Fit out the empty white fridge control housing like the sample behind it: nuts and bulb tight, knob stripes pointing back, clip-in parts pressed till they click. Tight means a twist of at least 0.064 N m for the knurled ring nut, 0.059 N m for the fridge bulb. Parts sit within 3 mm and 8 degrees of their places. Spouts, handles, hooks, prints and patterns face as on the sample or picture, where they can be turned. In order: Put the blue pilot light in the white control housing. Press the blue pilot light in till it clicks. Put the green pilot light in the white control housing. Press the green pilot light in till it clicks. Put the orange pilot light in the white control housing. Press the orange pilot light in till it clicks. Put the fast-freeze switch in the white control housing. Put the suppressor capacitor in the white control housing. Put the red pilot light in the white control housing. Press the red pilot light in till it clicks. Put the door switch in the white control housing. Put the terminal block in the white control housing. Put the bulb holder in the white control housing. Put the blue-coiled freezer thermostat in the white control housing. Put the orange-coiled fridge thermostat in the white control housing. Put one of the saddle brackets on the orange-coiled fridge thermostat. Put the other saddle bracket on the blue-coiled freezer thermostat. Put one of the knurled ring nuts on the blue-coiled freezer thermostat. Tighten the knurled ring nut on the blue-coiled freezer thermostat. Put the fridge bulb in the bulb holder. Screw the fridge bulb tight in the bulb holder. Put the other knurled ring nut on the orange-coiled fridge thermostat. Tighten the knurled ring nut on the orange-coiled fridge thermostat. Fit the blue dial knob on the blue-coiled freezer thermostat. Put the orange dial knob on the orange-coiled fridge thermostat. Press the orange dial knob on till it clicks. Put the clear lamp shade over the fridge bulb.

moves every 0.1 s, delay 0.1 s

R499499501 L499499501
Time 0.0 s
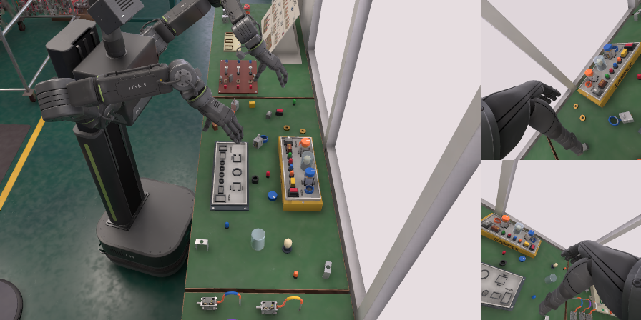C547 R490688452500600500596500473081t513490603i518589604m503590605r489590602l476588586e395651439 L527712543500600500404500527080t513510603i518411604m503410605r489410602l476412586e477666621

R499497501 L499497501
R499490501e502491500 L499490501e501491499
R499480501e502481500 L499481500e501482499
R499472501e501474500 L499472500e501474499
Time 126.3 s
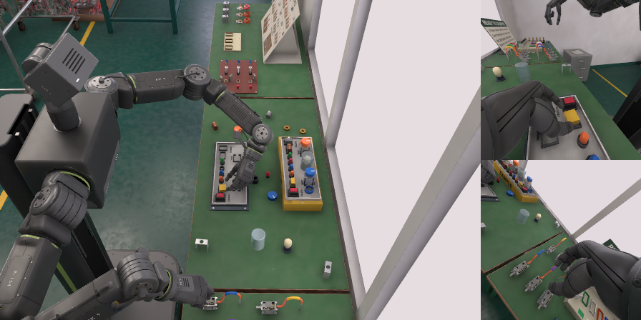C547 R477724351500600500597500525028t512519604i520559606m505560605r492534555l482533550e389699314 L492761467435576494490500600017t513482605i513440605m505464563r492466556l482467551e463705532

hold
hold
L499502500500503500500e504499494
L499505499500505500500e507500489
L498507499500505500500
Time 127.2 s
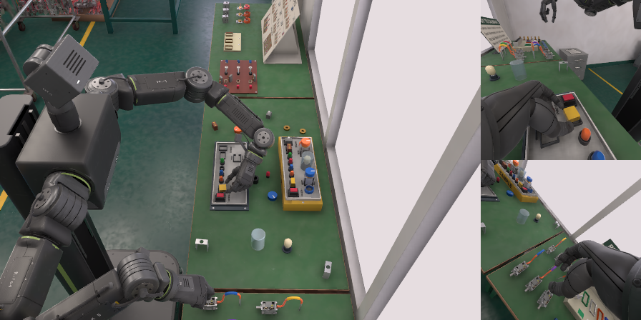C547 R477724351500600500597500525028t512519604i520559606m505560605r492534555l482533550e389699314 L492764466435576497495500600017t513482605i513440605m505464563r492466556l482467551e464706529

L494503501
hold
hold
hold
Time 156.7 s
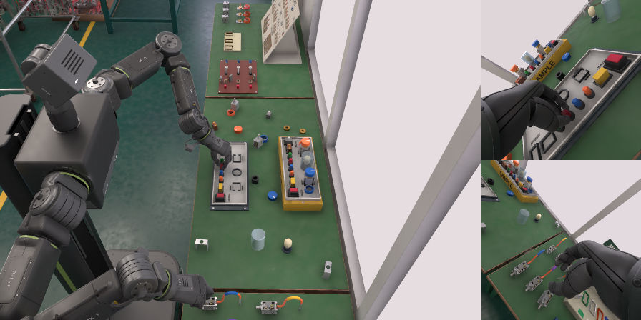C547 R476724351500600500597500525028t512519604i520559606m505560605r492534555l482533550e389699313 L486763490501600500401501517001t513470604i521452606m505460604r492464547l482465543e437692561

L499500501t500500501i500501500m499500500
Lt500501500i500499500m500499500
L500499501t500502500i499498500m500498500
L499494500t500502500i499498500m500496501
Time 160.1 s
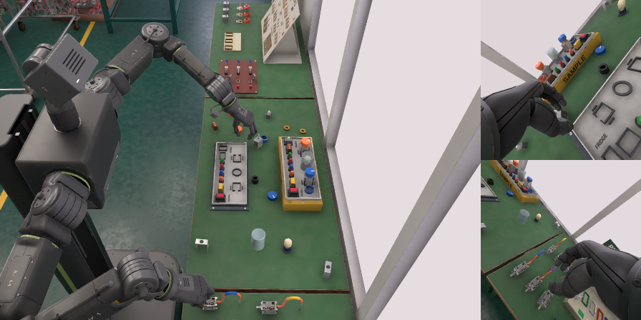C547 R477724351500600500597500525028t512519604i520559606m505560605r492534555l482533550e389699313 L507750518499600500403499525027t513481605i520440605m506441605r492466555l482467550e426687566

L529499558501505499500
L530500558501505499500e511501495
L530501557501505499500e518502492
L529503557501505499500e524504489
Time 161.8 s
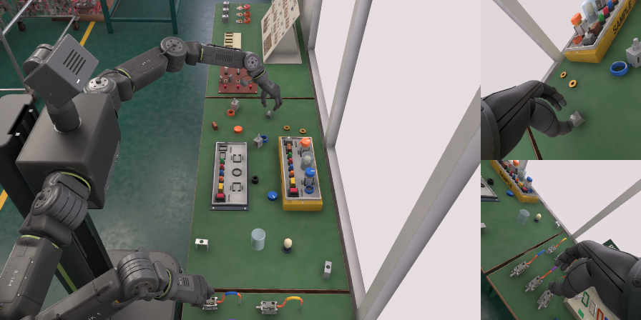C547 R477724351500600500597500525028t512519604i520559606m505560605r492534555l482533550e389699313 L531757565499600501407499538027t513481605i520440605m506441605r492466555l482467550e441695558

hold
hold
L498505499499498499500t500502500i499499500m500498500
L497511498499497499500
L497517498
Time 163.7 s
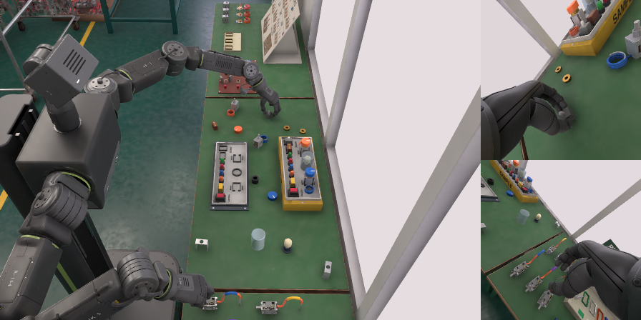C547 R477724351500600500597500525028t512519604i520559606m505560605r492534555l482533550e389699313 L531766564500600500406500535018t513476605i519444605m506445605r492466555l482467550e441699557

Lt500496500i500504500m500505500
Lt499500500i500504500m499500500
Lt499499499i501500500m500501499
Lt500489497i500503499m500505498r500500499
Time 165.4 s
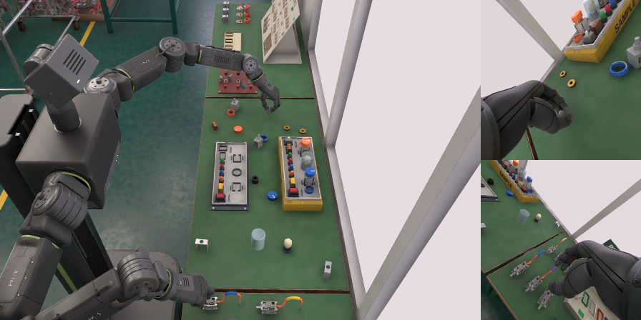C547 R477724351500600500597500525028t512519604i520559606m505560605r492534555l482533550e389699313 L531759564500600500406500535012t514473604i519448605m506449605r492466548l482466544e440696559

L492492492500505500500
L483485483500511500500e486489510
L471484470500520500500r499499499l500499499e477487515
L461488460499528500500
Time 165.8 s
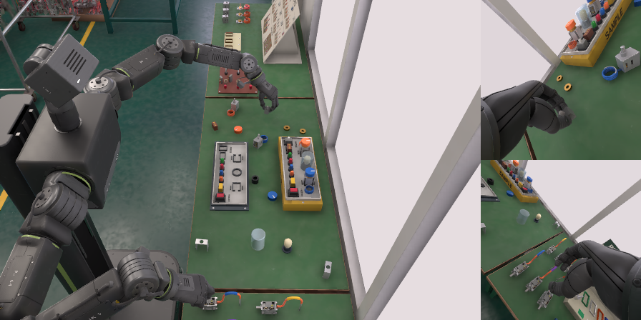C547 R477724352500600500597500525028t512519604i520559606m505560605r492534555l482533550e389699313 L527756560500600500409500542012t514473604i519448605m506449605r492465548l482466544e437694560

L455494453499534500500
L454497451499538500500
L454499451500540501500
L454499451500541501500
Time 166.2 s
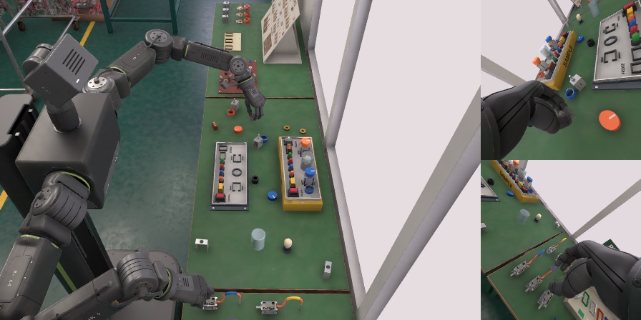C547 R476724351500600500597500525028t512519604i520559606m505560605r492534555l482533550e389699313 L512754544501600500434500575012t514473604i519448605m506449605r491464547l482465543e428692565

L453499451499540501500
L453501451499538501500
L455504453499534501500e499500501
L459509458499529501500e501499500
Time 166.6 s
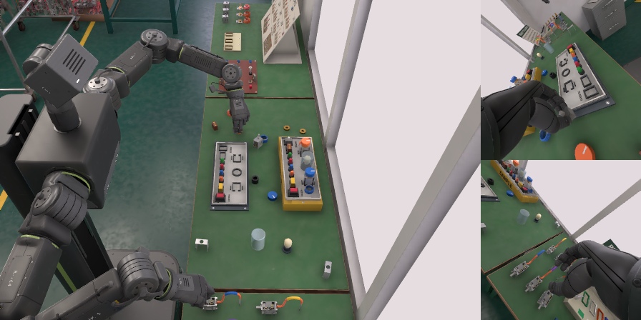C547 R477724351500600500597500525028t512519604i520559606m505560605r492534555l482533550e389699314 L496754527500600501476499597011t514473604i519448605m506449605r491464547l482465543e424693567

L470514469499521501500
L481517480499514501500
L490513491
hold
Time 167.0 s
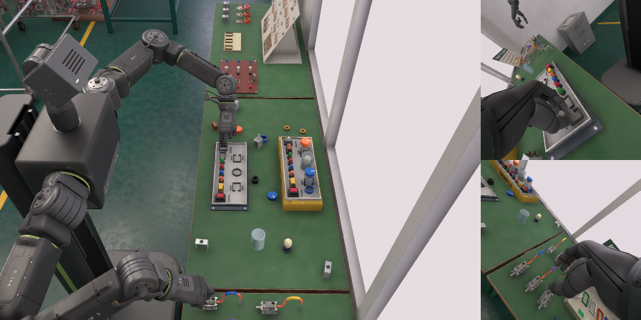C547 R477724351500600500597500525028t512519604i520559606m505560605r492534555l482533550e389699313 L487759516500600500500500600011t514473604i519448605m506449605r491464547l482465543e425693567

L498502499500501500500
hold
hold
L499500500
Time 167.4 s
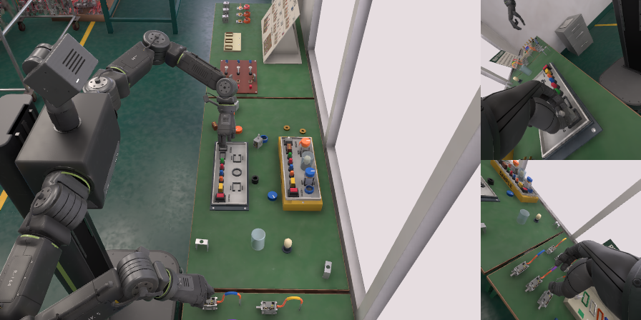C547 R477724351500600500597500525028t512519604i520559606m505560605r492534555l482533550e389699313 L486760516499600500502500600011t514473604i519448605m506449605r491464547l482465543e425694566

L498501500
L498504500
L498508500
L499509500
L499507500
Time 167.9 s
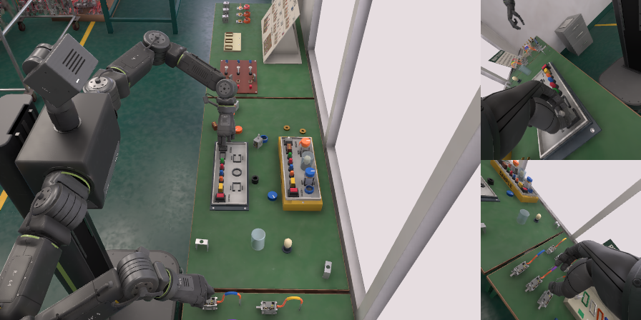C547 R477724351500600500597500525028t512519604i520559606m505560605r492534555l482533550e389699313 L486762516499600500502500600011t514473604i519448605m506449605r491464547l482465543e425694566

L499507500
L499506500
L499508500
L499508500
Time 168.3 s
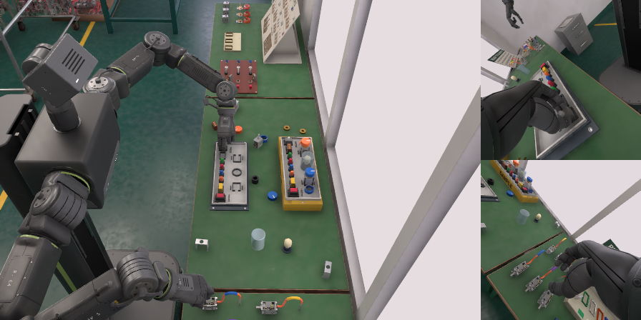C547 R476724351500600500597500525028t512519604i520559606m505560605r492534555l482533550e389699313 L486764516500600500502500600011t513473604i519448605m506449605r491464547l482465543e426695566

L499508501t501477491i500509497m499511496r500499500
L499508501500501500500t502476490i499509497
hold
hold
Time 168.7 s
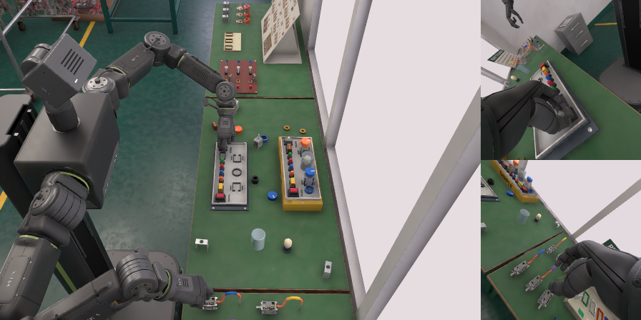C547 R476724351500600500597500525028t512519604i520559606m505560605r492534555l482533550e389699313 L486764515500600500502500600011t513473604i520449604m506450604r491464547l482465543e426695566

hold
L499503501t501488496i500505499m499505498
L499500501t500500501i501500500m500501500
L499500501t500501500i500499500m500499500
L499500501t500501500i500498500m500499500
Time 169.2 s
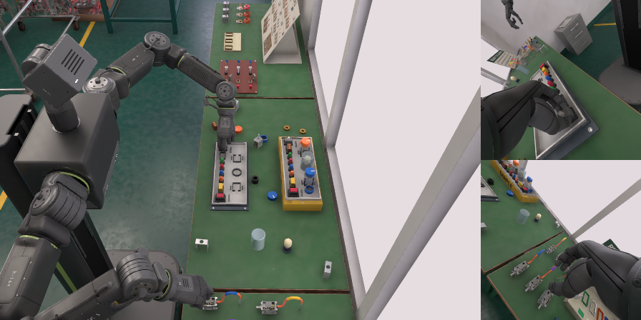C547 R476724351500600500597500525028t512519604i520559606m505560605r492534555l482533550e389699313 L486764515500600500502500600013t513474604i520448605m506449605r491464547l482465543e426695566

Lt500501499i499498500m500498500
L499497501500499500500t500502500i500497500m500497500
L499486501500497500500t500506500i500493500m500492500r500502502l500502502
L499474503500492500500r500501503l500501502
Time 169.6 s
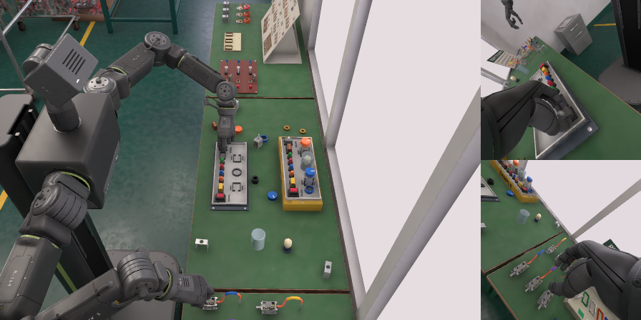C547 R477724351500600500597500525028t512519604i520559606m505560605r492534555l482533550e389699313 L486764516500600500502500600017t513476604i519446605m506447605r491464547l482465543e426695566

L496472510500479500500i500496500m499495500r500502506l501502505
L493477519500466500500r500500504l500500503
L491485524500457500500r500500502l500500502
L491491526500453499500r500500502l500500501
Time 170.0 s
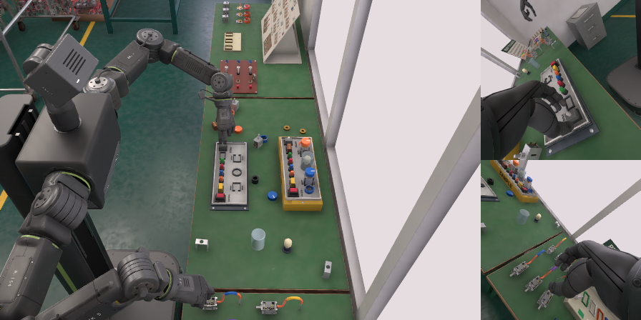C547 R477724351500600500597500525028t512519604i520559606m505560605r492534555l482533550e389699313 L485756519499600500480499598029t513481604i519440605m505440605r491466552l482467547e417693569

L492495525499453499500l500500501
L493497524499453500500
L493498523499453500500r500500502l501500501
L493499523500453500500e468503499
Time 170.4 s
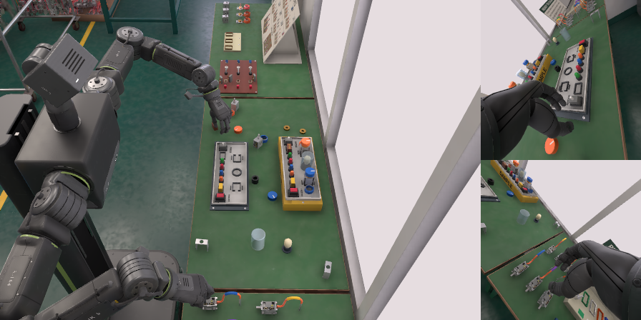C547 R476724352500600500597500525028t512519604i520559606m505560605r492534555l482533550e389699314 L482753528500600500430500571029t513482604i519440605m505440605r491466554l481466548e400694572

L492499523500453500500l501500501e474505498
L492499524500452500500l500500501
L492501525500452499500
L492504526500453499500
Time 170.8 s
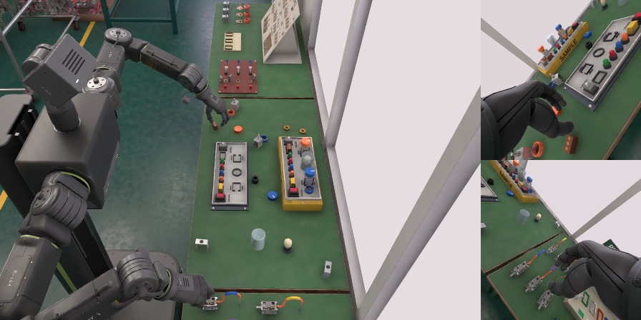C547 R477724351500600500597500525028t512519604i520559606m505560605r492534555l482533550e389699313 L480753536499600500402499521029t513482604i519440605m505440605r491466555l482467549e390695572

L493508524500457499500
L494511521501463500500l500501501
L496509513501476500500
L498505507
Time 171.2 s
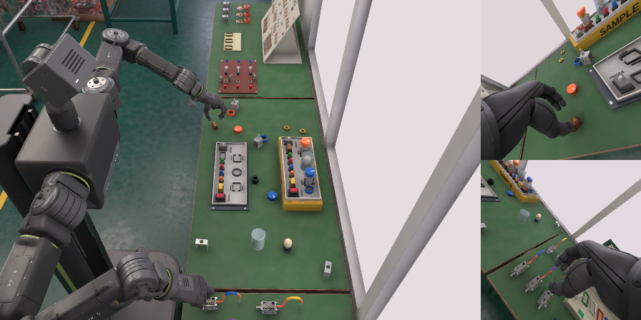C547 R477724351500600500597500525028t512519604i520559606m505560605r492534555l482533550e389699313 L477755545501600499405500468029t513482604i519440605m505440605r491466555l482467550e389695572

hold
hold
hold
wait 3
L498500500
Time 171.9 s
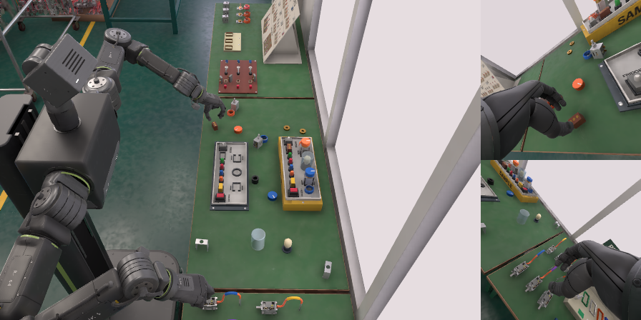C547 R477724351500600500597500525028t512519604i520559606m505560605r492534555l482533550e389699313 L477757547501600500409501459029t513482604i519440605m505440605r491466555l482468550e390695572

hold
hold
hold
L499506499500500501500
L498513499
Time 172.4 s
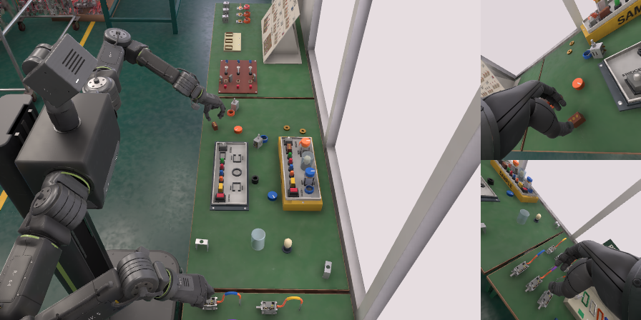C547 R477724351500600500597500525028t512519604i520559606m505560605r492534555l482533550e389699313 L477757547500600500409501459029t513482604i519440605m505440605r491466555l482468550e390695572

L498518499
L498519499
L499516500
L499512500
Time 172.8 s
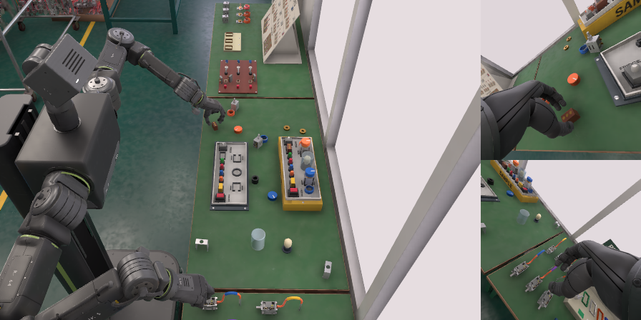C547 R477724351500600500597500525028t512519604i520559606m505560605r492534555l482533550e389699313 L477763546499600500409500459029t513482604i519440605m505440605r491466555l482468550e392695572

L499506500
hold
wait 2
Lt500495500i501503500m500504500
hold
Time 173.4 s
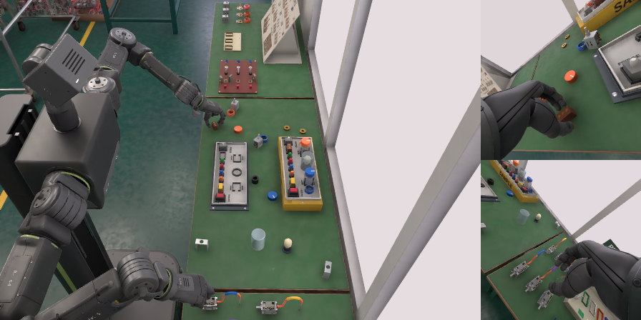C547 R477724351500600500597500525028t512519604i520559606m505560605r492534555l482533550e389699313 L477766546500600500409500459029t513482604i519440605m505440605r491466555l482468550e393695572

Lm500504500
Lt499496500i500503500m500504500
Lt499497500m500504500
Lt500497500i500503500m500504500
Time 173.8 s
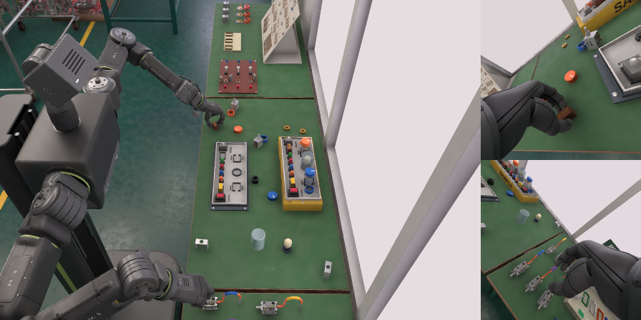C547 R477724351500600500597500525028t512519604i520559606m505560605r492534555l482533550e389699313 L477766546500600500409500459020t513477604i520443605m505444605r491466555l482468550e393695572

Lt500496500i500503500m500504500
Lt500496500m500504500
Lt500498500i500503500m500502500
Lt500501500i500503501m500499500
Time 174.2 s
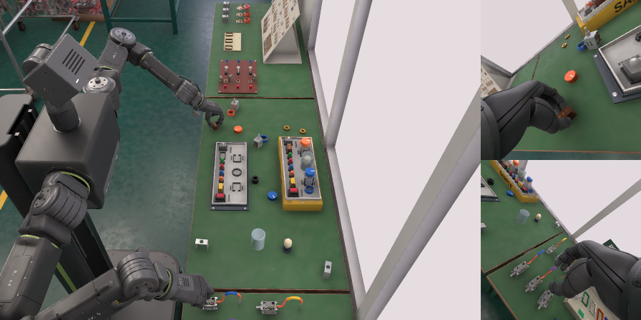C547 R477724351500600500597500525028t512519604i520559606m505560605r492534555l482533550e389699313 L477766546500600500409500459013t513473605i520446605m505448605r491466555l482468550e393695572

Lt500499500i500500501m500501500
Lt501489497i499502499m500505498r500500499l501500499
Lt502480493i498506497m500509496r500500497l501500498
Lt503475490i498510496m499512495
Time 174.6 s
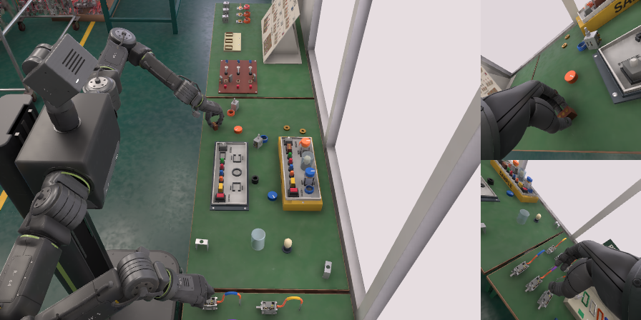C547 R477724351500600500597500525028t512519604i520559606m505560605r492534555l482533550e389699313 L477765546500600500409500459013t513473605i520447606m505449605r492466555l482468550e393695572

L499498500t502477490l501500498
L499495500i499511496m499512494r500500498l501500498
L499488500r500500498
L499481500r500500498l500500498
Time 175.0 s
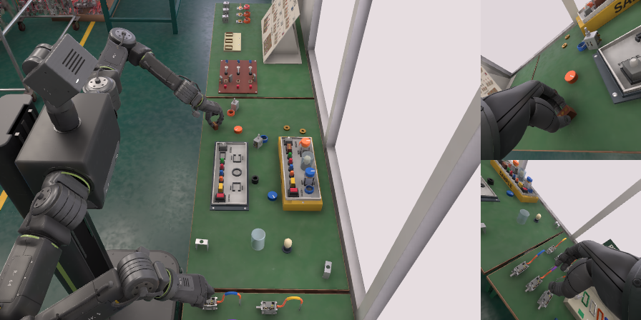C547 R477724351500600500597500525028t512519604i520559606m505560605r492534555l482533550e389699313 L476765546499600500409500459010t513471604i520447605m505449605r492466552l483468548e393695572

L499481500
L499487500r500500498l500500498
hold
hold
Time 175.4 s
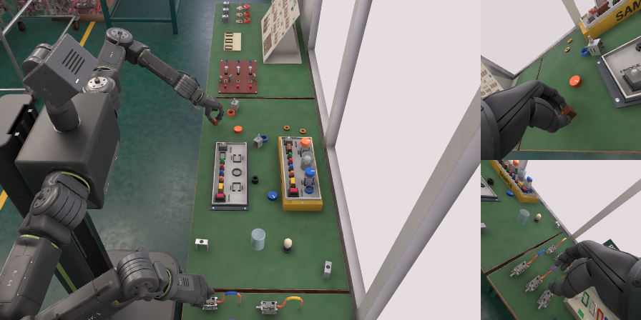C547 R477724351500600500597500525028t512519604i520559606m505560605r492534555l482533550e389699313 L476759546500600500409500459010t513471604i520448605m505449605r492466550l482467546e391695572

Lr500499498l500499499
hold
L499493499499502500500
L500482497499503500500e493503499
L501469490500506500500t501479491r500499499l500499499
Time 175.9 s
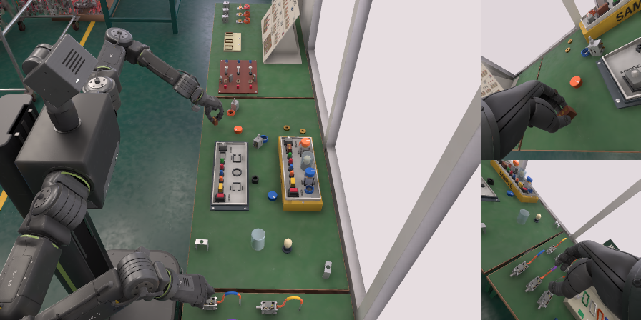C547 R477724351500600500597500525028t512519604i520559606m505560605r492534555l482533550e389699313 L477759546499600500409499459010t513471604i520448605m505449605r492465548l482467544e391695572

L504461480500509500500
L507463467500512500500
L510471455500514500500
L511483447500516500500
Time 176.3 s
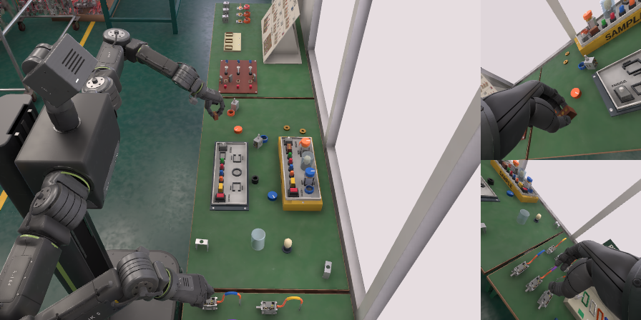C547 R476724351500600500597500525028t512519604i520559606m505560605r492534555l482533550e389699313 L478747540499600500405499468010t513471604i520448605m505449605r492464547l482466543e391695572

L512494443499516500500
L512506444499516500500
L511517446499515499500
L509527455499514499500
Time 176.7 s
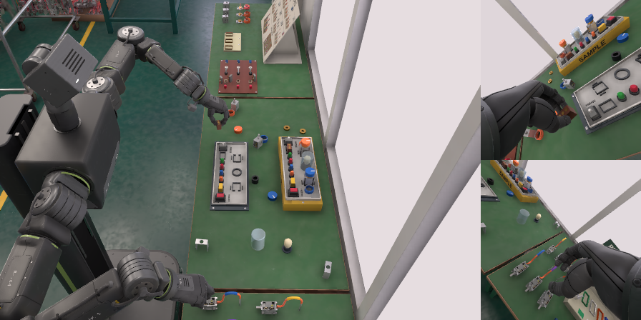C547 R477724351500600500597500525028t512519604i520559606m505560605r492534555l482533550e389699313 L483743521499600500401499487010t513471604i520448605m505449605r492464547l482466543e406692571

L506536467499512500500e535503492
L503537481500509500500e523505493
L501532491500506500500e514505496
L499523497499504499500e506504498
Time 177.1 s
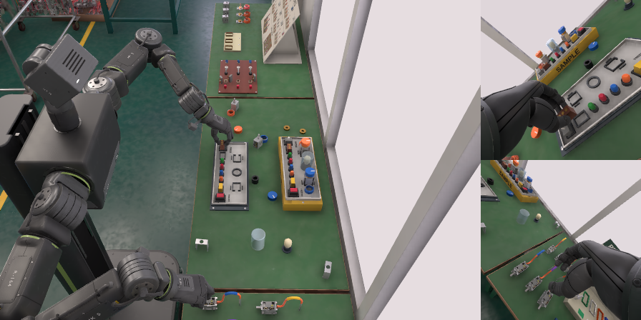C547 R477724351500600500597500525028t512519604i520559606m505560605r492534555l482533550e389699313 L486755507499600500400499502010t513471604i520448605m505449605r492464547l482466543e419693568

Le502501499
hold
L499500501500500500500
hold
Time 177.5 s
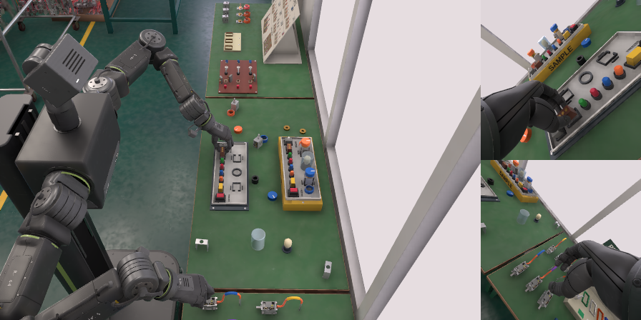C547 R477724351500600500597500525028t512519604i520559606m505560605r492534555l482533550e389699313 L486761506500600499400500506010t513471604i520448605m505449605r492464547l482466543e421694568

hold
L499504500501500500500
L499508500
L499509500
L499507500
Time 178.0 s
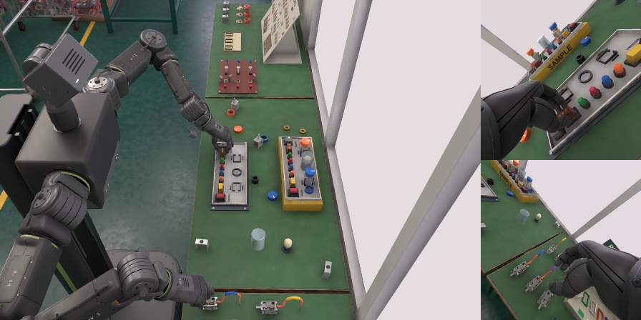C547 R477724351500600500597500525028t512519604i520559606m505560605r492534555l482533550e389699313 L486762507500600500400500506010t513471604i520448605m505449605r492464547l482466543e422694568

L499506500
L499506501
L499508501
L499509501
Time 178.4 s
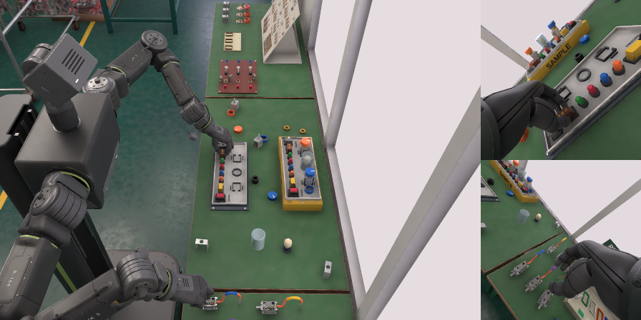C547 R476724351500600500597500525028t512519604i520559606m505560605r492534555l482533550e389699313 L486764506500600500400500506009t513471604i520448604m505450605r492464547l482466543e422695567

L499509501
Lt503477490i498509497m499511496l500499500
hold
hold
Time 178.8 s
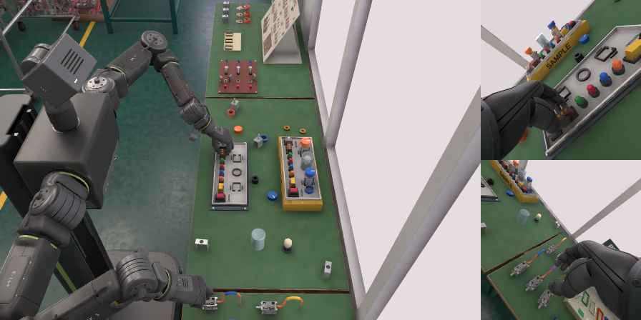C547 R476724351500600500597500525028t512519604i520559606m505560605r492534555l482533550e389699313 L486764506500600500400500506009t512471604i520449604m505450604r492464547l482465543e423695567

L499510502t504471486i498512496m500514494
L499511502t504470485i498513495m500515493
L499512502500499501500
L500513502
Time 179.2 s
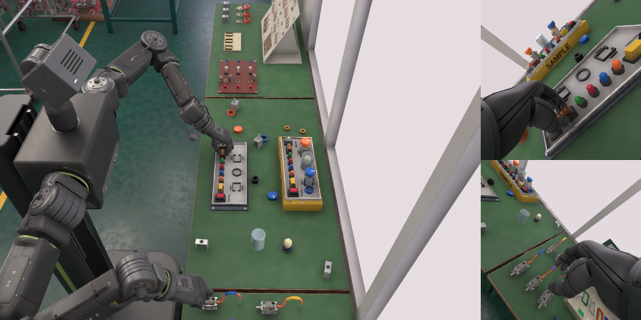C547 R476724351500600501597500525028t512519604i520559606m505560605r492534555l482533550e389699313 L486764506501600500400501506009t512471604i519448604m506450604r492464547l482465543e423695567

hold
hold
hold
L499506502t503476490i499510497m498511496
L499500502t501492498i500503499m499504499
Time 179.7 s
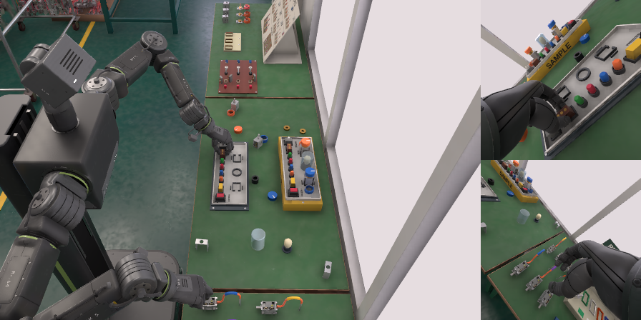C547 R476724351500600501597500525028t512519604i520559606m505560605r492534555l482533550e389699313 L486764506501600500400501505009t512471604i519449604m507450604r492464547l482465543e423695567

L499500501t500501500i500499500m501500500
L499500501t500501500m501499500
Lt500501500i500498500m501498500
L499498501t500501500i500498500m500498500
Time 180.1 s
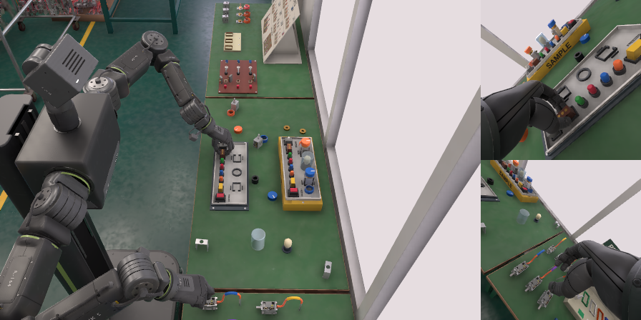C547 R477724351500600500597500525028t512519604i520559606m505560605r492534555l482533550e389699313 L486764506500600500400500505013t513473604i519447604m507448605r492464547l482465543e422695567

L500488500500503500500t500507500i500494501m500494500r500500501l500501501
L503478497500506500500t500514500i500488501m500487500r500501504l500500502
L513472487500515500500t500512500m500489500r500501503l500501503
L524473475500524500500t500507500i501494500m498493500r500501506l501502505
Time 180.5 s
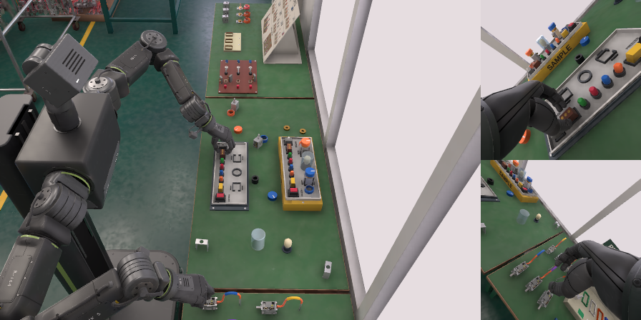C547 R477724351500600500597500525028t512519604i520559606m505560605r492534555l482533550e389699313 L487761506500600500400500508025t513479604i519441605m507442605r492465548l481465544e422694568

L534479466500533500500i501499500r500501504
L539487462500538500500r500501504l500500502
Re501500500 L541493461499540500500l500500501e546487474
L540497461499540499500l500500501
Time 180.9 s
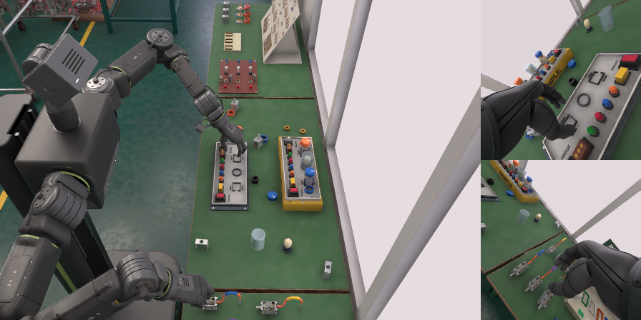C547 R477724351500600500597500525028t512519604i520559606m505560605r492534555l482533550e389699313 L497753496499600501410498543038t513486604i520435605m505435605r492466554l482467549e432691563

L539501463499536498500
L535505466499531498500
L526511474499523499500l500500501
L516514483499516499500
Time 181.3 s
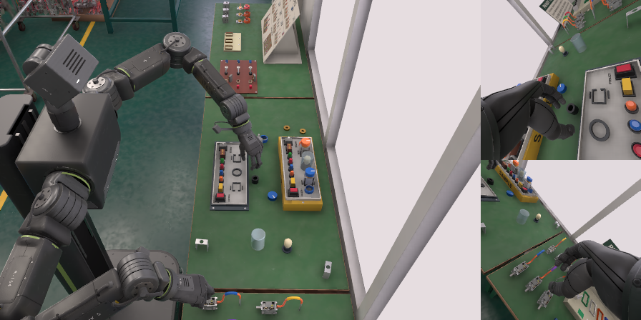C547 R477724351500600500597500525028t512519604i520559606m505560605r492534555l482533550e389699313 L511753483499600501438499578038t513486604i520435605m505435605r492466555l482467549e448689552

L507511492
L502506497
L499501500500501500500
hold
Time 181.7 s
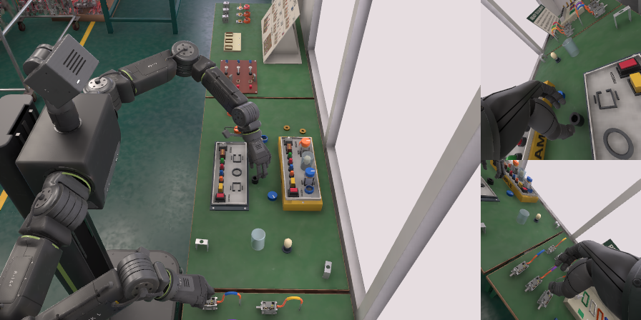C547 R477724351500600500597500525028t512519604i520559606m505560605r492534555l482533550e389699313 L516757478500600501449500586038t513486604i520435605m505435605r492466555l482467550e453692547

L499500501
hold
L499501501
L499506501499500500500
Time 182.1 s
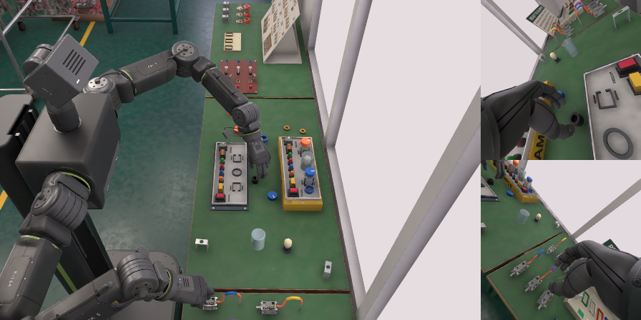C547 R477724351500600500597500525028t512519604i520559606m505560605r492534555l482533550e389699313 L516757478500600501450499587038t513486604i520435605m505435605r492466555l482467550e453693547

L498512500
L498518500
L498520500
L499517501
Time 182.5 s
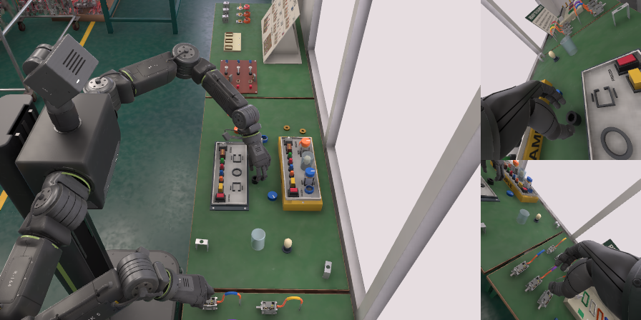C547 R477724351500600500597500525028t512519604i520559606m505560605r492534555l482533550e389699313 L516761478500600500450500587038t513486604i520435605m505435605r492466555l482467550e453695547

L499512501
L499506501
hold
hold
